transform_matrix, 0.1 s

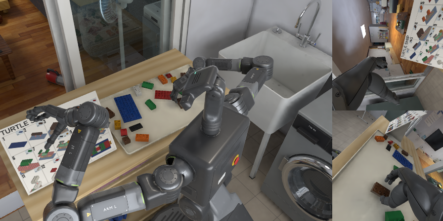R 367 -376 46, 0 0 -100, 47 88 0, 43, tips 15 18 124, 24 75 125, 6 75 125, -10 40 66, -21 39 60. L 424 370 412, 37 69 -62, -92 36 -15, 96, tips 15 12 123, 21 -106 124, 4 -106 125, -13 -107 122, -28 -104 102. Base. Camera -268 670 1201, 40 -57 -72, -80 -60 4
right matrix: -0.882 0.472 -0.001 0.367 0.472 0.882 0.001 -0.376 0.001 0.000 -1.000 0.046; gripper: 0.043; thumb: 0.015 0.018 0.124; index: 0.024 0.075 0.125; middle: 0.006 0.075 0.125; ring: -0.010 0.040 0.066; little: -0.021 0.039 0.060
left matrix: -0.119 -0.922 0.368 0.424 -0.631 0.356 0.689 0.370 -0.767 -0.150 -0.624 0.412; gripper: 0.096; thumb: 0.015 0.012 0.123; index: 0.021 -0.106 0.124; middle: 0.004 -0.106 0.125; ring: -0.013 -0.107 0.122; little: -0.028 -0.104 0.102
base: 0.000 0.000 0.000

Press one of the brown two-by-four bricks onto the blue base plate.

right matrix: -0.882 0.472 -0.001 0.366 0.472 0.882 0.001 -0.377 0.001 0.000 -1.000 0.037; thumb: 0.015 0.017 0.124; index: 0.024 0.075 0.126; middle: 0.006 0.076 0.125; ring: -0.010 0.041 0.066; little: -0.021 0.039 0.059
left matrix: -0.117 -0.922 0.370 0.424 -0.632 0.356 0.689 0.370 -0.766 -0.153 -0.624 0.413
